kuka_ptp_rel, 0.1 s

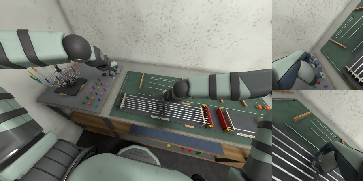R joints 130 18 50 122 50 10 19, 460 -76 51, -12 16 -98, 98 -14 -14, 0, tips 14 33 91, 16 45 92, 6 37 59, -9 34 52. L joints 158 40 43 122 56 -6 -15, 474 210 204, 0 0 -100, -100 0 0, 2, tips 14 -29 91, 15 -51 92, 5 -37 62, -8 -34 55. Torso joints 590. Base. Head 12 52. Camera 127 16 557, 60 13 -79, 21 -98 0

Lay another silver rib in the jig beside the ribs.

R: PTP_REL {A1 -0.33, A2 -0.13, A3 -0.16, A4 -0.03, A5 -0.13, A6 0.39, A7 0.04}
L: GRIP(2.5)
